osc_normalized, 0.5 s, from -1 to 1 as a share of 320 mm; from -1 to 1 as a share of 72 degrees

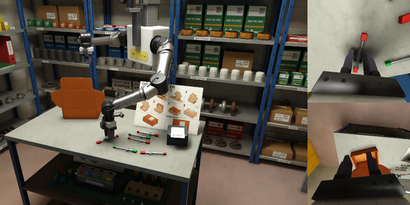R 371 -274 339, 0 0 -100, -71 71 0, 40. L 575 326 31, 0 -1 -100, 7 100 -1, 28. Base. Camera 1208 1398 759, -62 -68 -39, -74 67 2

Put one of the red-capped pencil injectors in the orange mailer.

[0.000, 0.000, 0.000, 0.000, 0.000, 0.000, 0.16, 0.001, 0.000, -0.033, 0.000, 0.000, 0.000, 0.39, 0.000, 0.000, 0.000]
